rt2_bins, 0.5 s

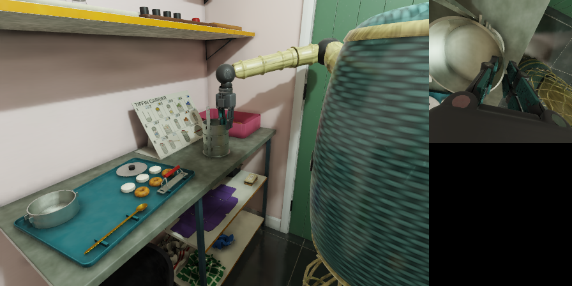R 600 -434 155, -1 0 -100, -100 8 1, 20. Base. Camera 193 504 471, 42 -83 -37, -90 -44 -3

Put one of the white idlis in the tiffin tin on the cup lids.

0 128 130 152 128 128 128 121 128 128 128
